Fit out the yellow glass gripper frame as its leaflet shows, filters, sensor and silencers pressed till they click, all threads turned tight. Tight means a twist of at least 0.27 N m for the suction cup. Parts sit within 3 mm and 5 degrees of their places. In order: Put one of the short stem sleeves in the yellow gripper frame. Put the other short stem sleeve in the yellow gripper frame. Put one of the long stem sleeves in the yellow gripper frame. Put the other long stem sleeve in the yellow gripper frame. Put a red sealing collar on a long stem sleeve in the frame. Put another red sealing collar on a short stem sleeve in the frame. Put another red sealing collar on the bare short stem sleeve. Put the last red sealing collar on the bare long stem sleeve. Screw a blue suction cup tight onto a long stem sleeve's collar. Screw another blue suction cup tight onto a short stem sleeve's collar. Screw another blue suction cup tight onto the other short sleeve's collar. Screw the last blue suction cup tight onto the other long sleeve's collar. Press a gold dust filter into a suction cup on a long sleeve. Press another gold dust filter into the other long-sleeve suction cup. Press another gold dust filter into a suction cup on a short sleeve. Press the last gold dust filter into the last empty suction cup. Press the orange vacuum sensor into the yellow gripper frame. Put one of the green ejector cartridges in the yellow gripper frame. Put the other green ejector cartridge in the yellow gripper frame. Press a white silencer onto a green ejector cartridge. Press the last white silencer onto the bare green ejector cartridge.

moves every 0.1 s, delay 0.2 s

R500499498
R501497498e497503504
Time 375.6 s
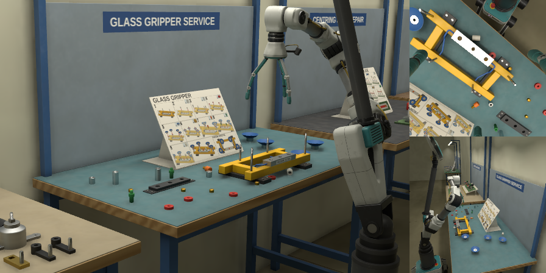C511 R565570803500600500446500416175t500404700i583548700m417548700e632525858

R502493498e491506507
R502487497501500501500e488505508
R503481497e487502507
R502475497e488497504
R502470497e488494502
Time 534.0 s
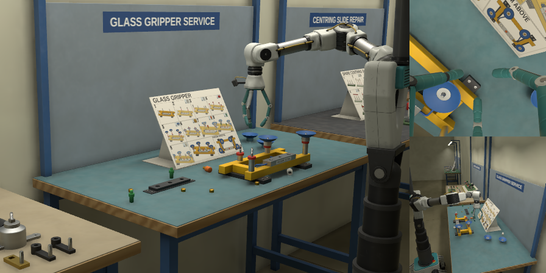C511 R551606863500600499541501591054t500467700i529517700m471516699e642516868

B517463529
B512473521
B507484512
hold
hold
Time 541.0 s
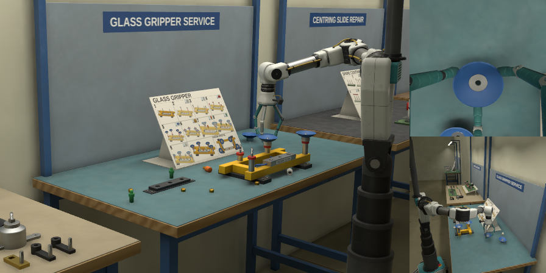C511 R571628910499600500401499485067t500460700i535520700m465520699e661533905

R482474444500475499500e479486496
R481482441500472500500e475488495
R482486441500470500500e473489494
R483488444500469500500e472489493
R483489446500469500500
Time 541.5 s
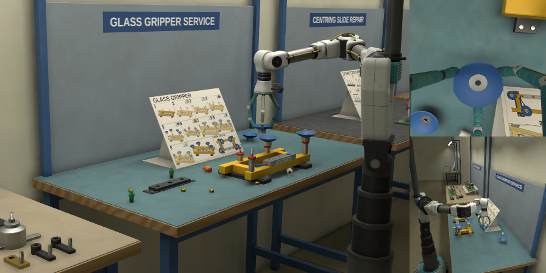C511 R565615891500600501410500456067t500460700i535520700m465520699e655527903

R484489448500469500500
R484490449499469500500
R485490450499469499500
R485490451499469500500e470492488
R485490451500468500500
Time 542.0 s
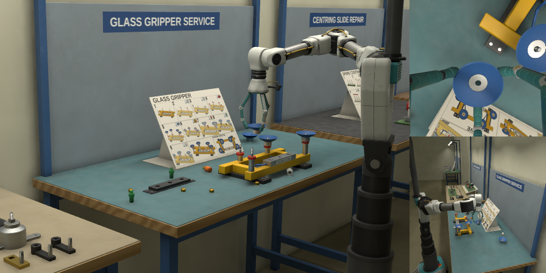C511 R557611869500600501440501420067t500460700i535520700m465520699e642523900

R485489450500468500500
R485490449500469500500
R484490448500469500500e467492481
R483489447500469500500
R482488444500469500500
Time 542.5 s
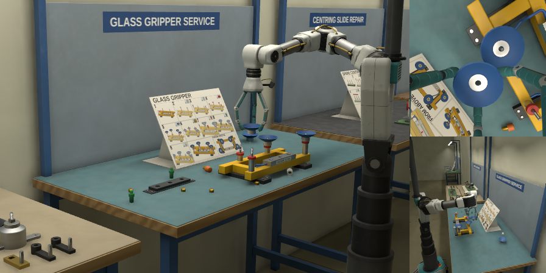C511 R550607848500600501483501401067t500460700i535520700m465520699e627519894

R482488441499470500500
R482489440499471500500e462496470
R482494442500475500500e464496469
R484501448500479500500
R489511463500486500500
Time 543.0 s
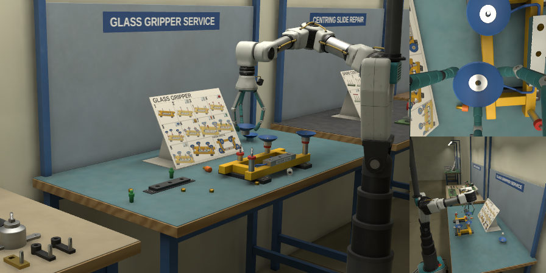C511 R541602824500600500529500404067t500460700i535520700m465520699e610516882

R494517479499492501500
R498514492499496501500
hold
R501501499
hold
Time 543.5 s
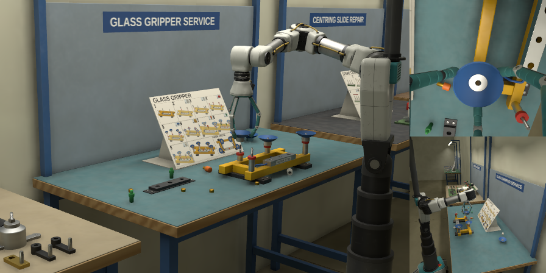C511 R536607809500600500548500412067t500460700i535520700m465520699e600518874

hold
R501502498
R502505498
R502508498
R502508498
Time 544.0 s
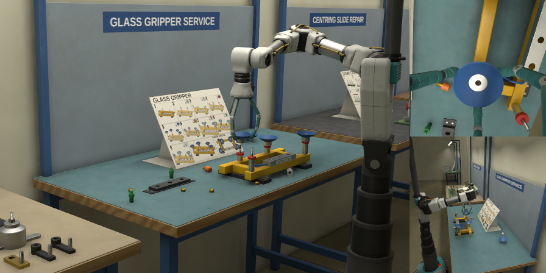C511 R536608809500600500549500413067t500460700i535520700m465520699e600519874

R501512499
R501516499
R501519498
R500517498e498507500
R501511498
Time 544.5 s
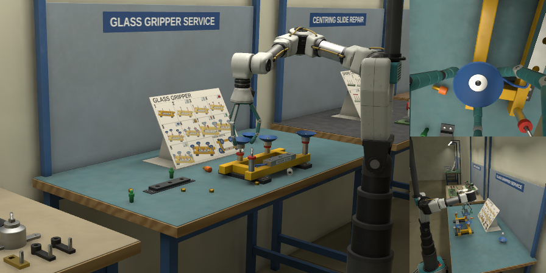C511 R537613809500600500549500413067t500460700i535520700m465520699e599521874

R501505499
hold
hold
hold
hold
hold
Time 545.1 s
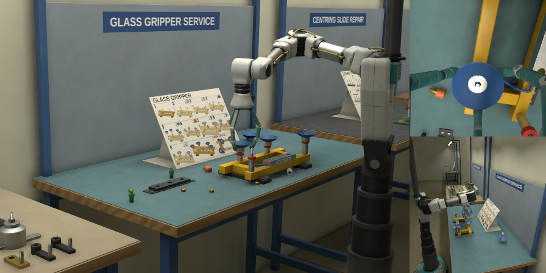C511 R537617809500600500549500413068t500460700i535520700m465520699e598523874

hold
R500500499
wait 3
Rt500497500i503501500m498501500
Rt500492500i508504500m493504500
Rt500490500i509505500m492505500
Ri506504500
hold
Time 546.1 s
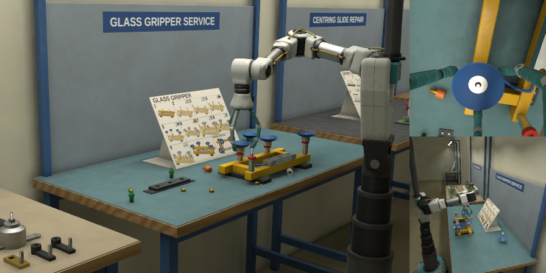C511 R536618809500600500549500413078t500454700i539522700m461523699e598523874

hold
R501497499
R501491499
R501485499
R501481499
R501481499t500503500i498499500m502498500
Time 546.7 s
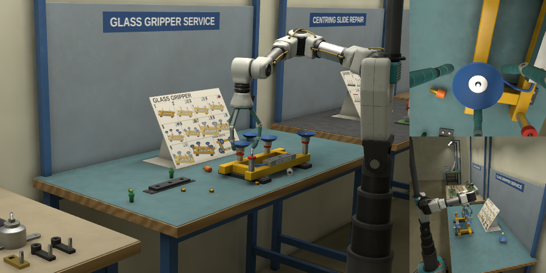C511 R537616809500600500549500413087t500449700i543525700m457525699e598523874

R501486499501500499500t500508500i493496500m507495500
Rt500512500i490494500m510494500
Rt500512500i490494500m510494500
R500498498500500500500t500503500i496497500m504498500
Rt500515497i481489496m519489496
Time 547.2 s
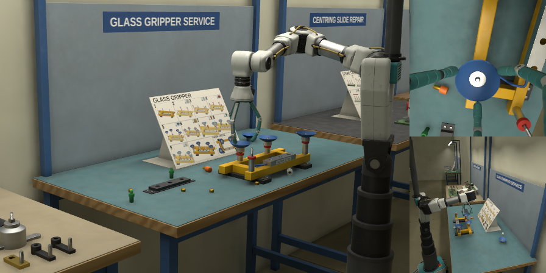C511 R537611809500600500549500413069t500459700i536521700m465520699e599520874

Rt500504500i497498500m503499500
Rt500511498i488493497m512493498
Rt500495501i507504502m493504502
hold
Ri507504502
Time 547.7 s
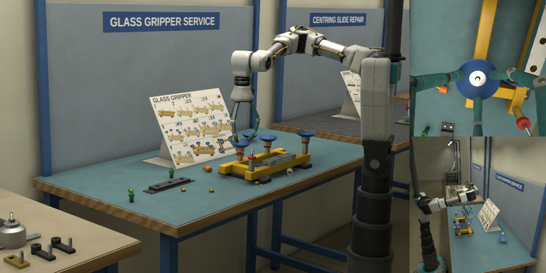C511 R537610809500600500549500413040t500472698i522513698m478513698e599520874

Rt500499501
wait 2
R501500499
R501504499
R501509499500504500500
R500508498500525500500e500500500
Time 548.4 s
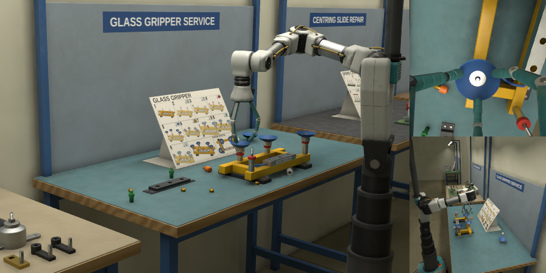C511 R537610809500600500549500413053t500467700i529516700m471516699e599520874

R500505498500548500500e500497499
R501503499500565500500t500497500e500494498
R501502499500572500500i501502500m498500501
R501502500500574500500t500496500e501492498
R501502499500575500500t500496501i501503501
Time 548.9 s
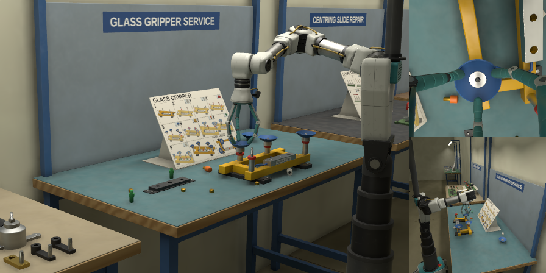C511 R537612809500600500506500400050t500469699i528515699m473516699e599519873

R501502499501575500500t500495501m497501501
R501502499500574500500i502503501m496501501e500491496
R501502499500574500500t500495501i502504501
R501502499500574500500t500494501i503504501m496502501e501489496
R501502499500575500500t500494502
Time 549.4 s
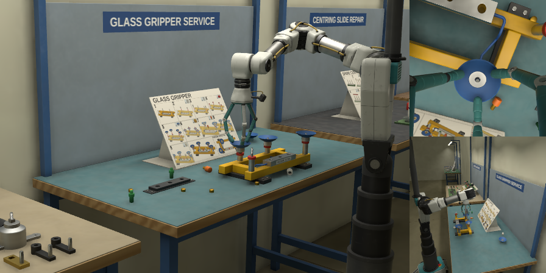C511 R536612809500600500413500450050t500468699i528515699m473515699e599515872

R501502499500575500500m495503502e500488494
R502502499500575500500t500494502i504505501
R501502499501571500500t500493501
R502503499501550500500t500493501m494504501e500491495
Ri505504501
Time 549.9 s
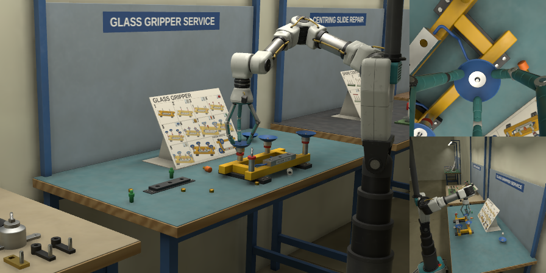C511 R536612809500600500416500555050t500468700i527516699m473515700e599510869

R501503499500509500500t500492501
Rm493505500
Ri505505501
Rt500491501i506505501
R498502499501501492500m493505501
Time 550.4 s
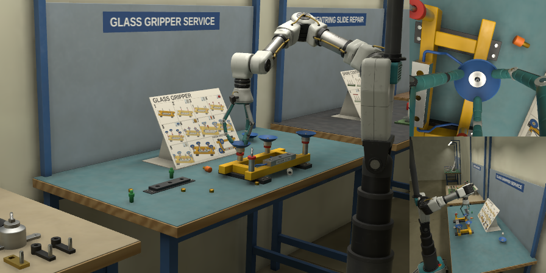C511 R537612809500600500448500585050t500468699i528516699m473515699e599507868

R493501499502501479500
R492500501502500474500m493505502
R494501506501498481500i507508503
R504503516500495490500t500507498i499501501m507496498
R516504527500493496500t500519496i487493498m522487494
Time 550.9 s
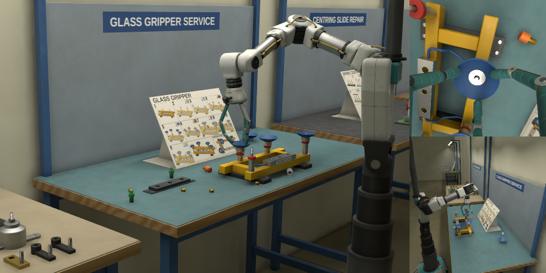C511 R536612810517599501449508586059t500460700i526514698m466520700e592510862

R529504528500491498500t500529492i473486491m535480488
R541501519500490499500t500499501i508505502m497501501e523492526
R545498498500489500500i518511505e518488516
R541498476500489500500
R523501459500489499500i515505504
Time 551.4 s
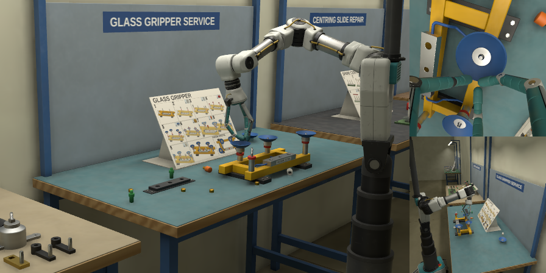C511 R543613819524597503441512580011t500482695i508504693m492505693e596512867

R500502451500489498500t500499500i515502503
R477502457501488498500i517503503
R458502471500488499500i521507504
R451503495500489500500i520513504e478515475
R454502520500489500500i515513503e489513490
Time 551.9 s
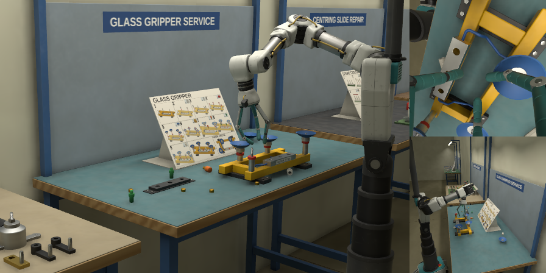C511 R551612806524597507429512569046t500467699i521508697m471516699e593509862

R471500539500489500500i503507500e501507506
R493498548500489500500i492499499
R516499546500489501500i488497498
R535499533500489501500i490496499
R545498511500489500500i491494499
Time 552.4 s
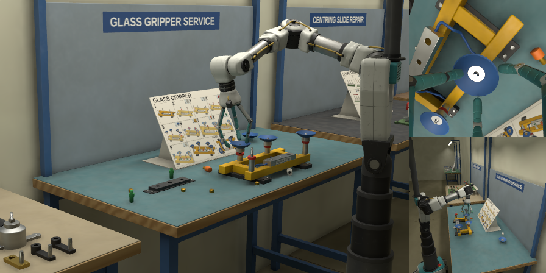C511 R535613814523597511418513556060t500467699i539521701m471516699e589514859

R547498487501488500500i492490499
R534499465500488500500i496490499e499491494
R514500450500488499500i505494500e484495477
R489500450500488499500i510496501
R466499458500488500500i515500502
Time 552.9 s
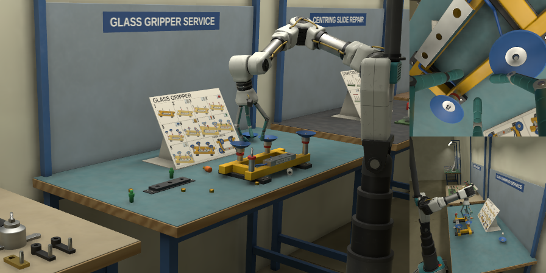C511 R551613819520597515410512542047t500467699i519516698m471516699e598511869

R453499479500489500500i514507503
R450500504500489500500i512509503
R460500528500489500500i508510502
R477499544500489501500i501506500e508505516
R501498547500489501500i497505500
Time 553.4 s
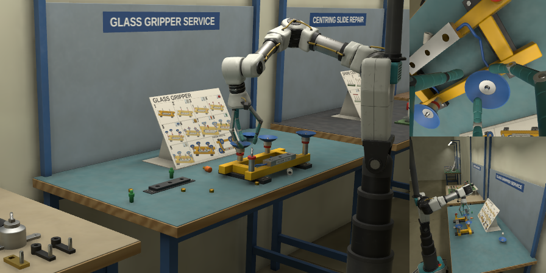C511 R539613807518597518404513525056t500467699i535510700m471516699e587514855

R524498541500489501500i493504500
R540498524500489501500i488500499
R549499501500488500500i488492499
R544499476500488499500i492489499e509491507
R528500456500488499500i503493500e491494486
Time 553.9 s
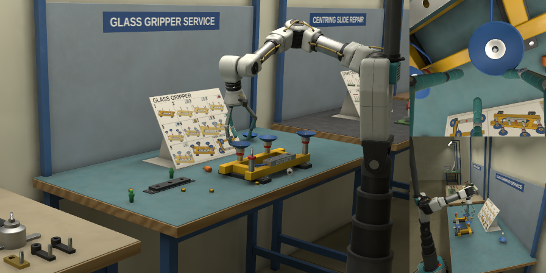C511 R538613825514597521401512510061t500467699i531531700m471516699e595514867

R503500448500488499500i508497501e479498472
R478499449500488500500i514499502
R460498464500488500500i515506503
R449500487500489500500i515511503
R451501513500489500500i508517503
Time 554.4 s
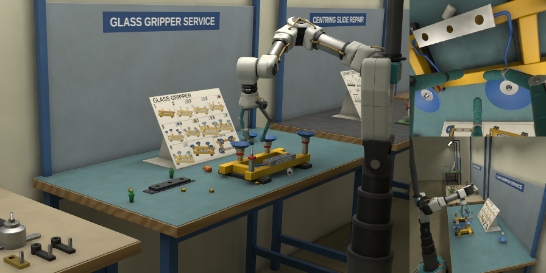C511 R547613812511597523401513492045t500467699i521503697m471516699e592511862

R464501535500489501500i499512501e503508510
R487499545500489501500i497506500e516500525
R511498546500489501500i495503500
R530498534500489501500i492498499
R545499515500489500500i490491499
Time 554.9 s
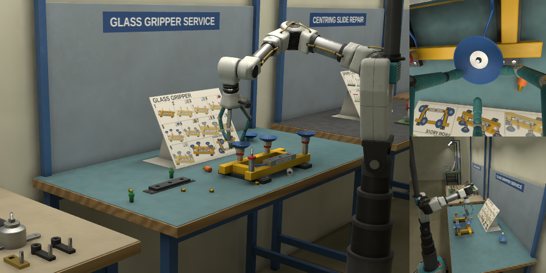C511 R530613817507597524404514476061t500467699i539523701m471516699e589515860

R548499489500488500500i495488500
R540500466500487499500i505492501
R518500451500488499500i511497502e486495481
R493499444500488499500i516499502
R471499453500488500500i515506503
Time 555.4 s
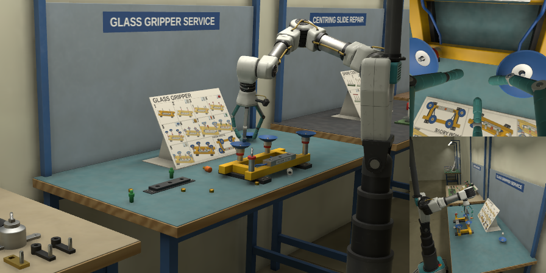C511 R545613824502597525409512460046t500467699i516515698m471516699e599513871

R454500471500489500500i513510502
R450500497500489500500i503512501
R456499521499489501500i499505500
R475499538499489501500i496504500e510505518
R497499547499489501500i493502500
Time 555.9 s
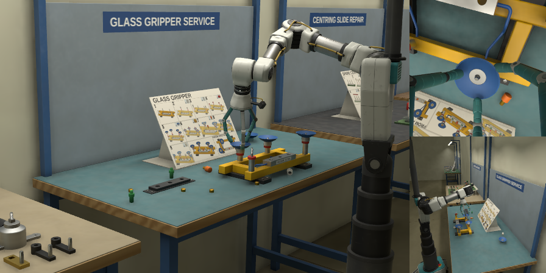C511 R533613809499597526418514445058t500467699i538515700m471516699e589515858

R519498542500489501500i489497499
R540499528500488500500i490489499
R550499505501488499500i500484499
R548500479501488499500i509490501e511493509
R534499468500490499500i512497501
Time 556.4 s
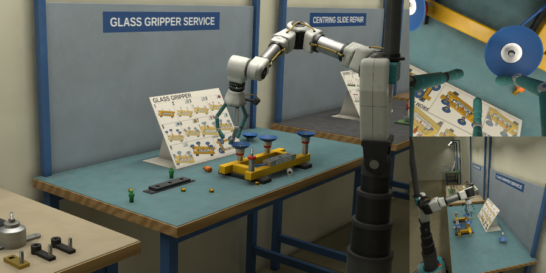C511 R531613826494597524427512433051t500467699i518525698m471516699e598515871

R519499473i511502502
R508500485500497500500i510505502
R502500494500499500500i508506502
Ri501504500
Ri497502499
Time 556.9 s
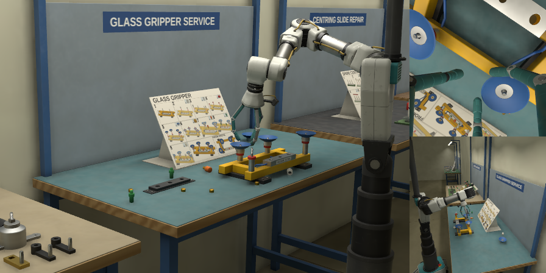C511 R544613819491597523436513424053t500467699i531513699m471516699e600513872

hold
Ri497500500
R497499489500498500500i497500500
R491499471500495500500i496500500
R478499462500491500500i496501500
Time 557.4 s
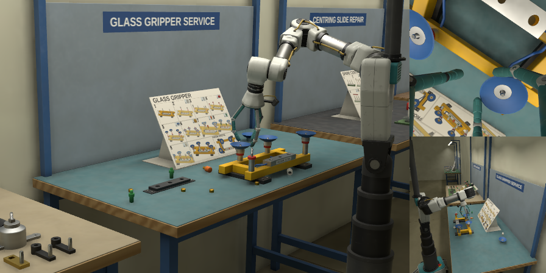C511 R544613818491597523436513424055t500467699i531516699m471516699e600513872

R462499465500489500500i496504500e474503468
R452498483500489500500i494505499e481507478
R451498506500489501500i491503499e491509492
R462498528500489501500i490500499e505508511
R481498544500489501500i491496498e517504525
